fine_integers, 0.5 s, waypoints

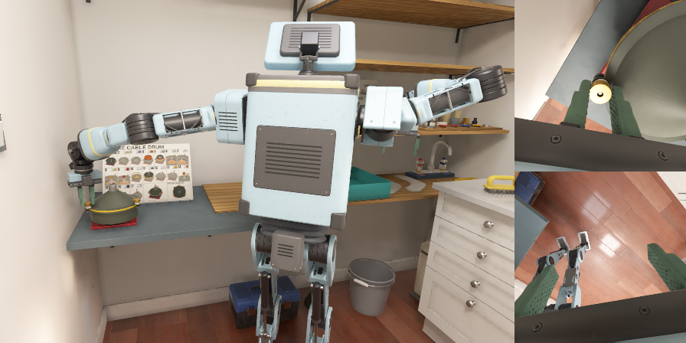R 326 -348 1117, 0 0 -100, 0 -100 0, 110. L -189 801 910, -1 0 -100, 84 -54 -1, 24. Base. Camera -1109 -191 1359, 92 30 -25, 31 -95 3
32589,-34847,111720,31408,-5,-5,11000,-18871,80067,91009,-27527,-15104,122,2436,0,0,0

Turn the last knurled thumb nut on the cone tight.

32588,-34845,111741,31409,-6,-9,11000,-18769,80084,91009,-31147,-4257,171,3934,9,-8,0
